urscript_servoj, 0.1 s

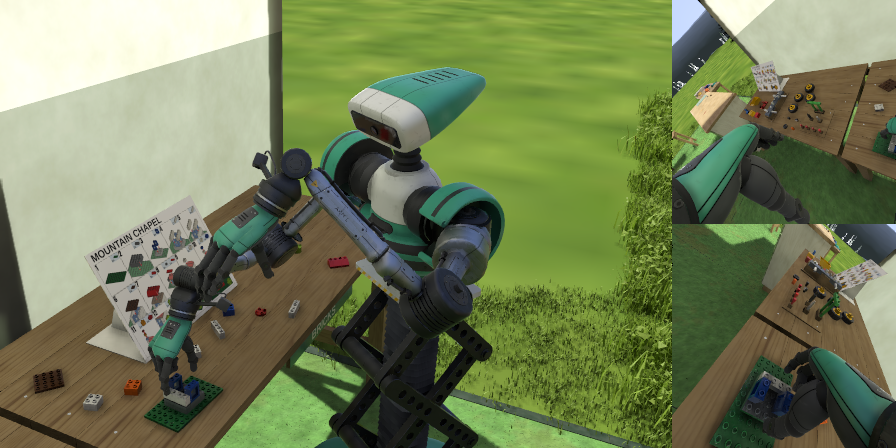R joints 44 14 -37 79 34 -72 4, 580 -42 856, -10 1 -100, 86 50 -8, 48, tips 16 4 125, 15 90 125, 6 43 74, -10 40 66, -21 39 59. L joints 90 44 -44 95 62 -105 35, 543 230 1239, 0 0 -100, -100 0 0, 96, tips 15 12 123, 21 -106 124, 4 -106 125, -13 -107 122, -28 -104 102. Torso joints 286. Base. Camera 889 1122 1798, -47 -77 -43, -86 50 3
servoj([0.7748, 0.2378, -0.6450, 1.3787, 0.5955, -1.2563, 0.0759]) # right
rq_move(127) # right
set_thumb([0.016, 0.004, 0.125]) # right
set_index([0.015, 0.090, 0.125]) # right
set_middle([0.006, 0.043, 0.074]) # right
set_ring([-0.010, 0.040, 0.066]) # right
set_little([-0.021, 0.039, 0.059]) # right
servoj([1.5773, 0.7646, -0.7699, 1.6502, 1.0784, -1.8289, 0.6149]) # left
rq_move(0) # left
set_thumb([0.015, 0.012, 0.123]) # left
set_index([0.021, -0.106, 0.124]) # left
set_middle([0.004, -0.106, 0.125]) # left
set_ring([-0.013, -0.107, 0.122]) # left
set_little([-0.028, -0.104, 0.102]) # left
set_torso([0.286])
set_base([0.000, 0.000, 0.0000])

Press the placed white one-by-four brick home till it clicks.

servoj([0.7720, 0.2458, -0.6375, 1.3897, 0.6150, -1.2847, 0.0768]) # right
set_thumb([0.016, 0.003, 0.125]) # right
set_base([0.000, 0.000, 0.0001])
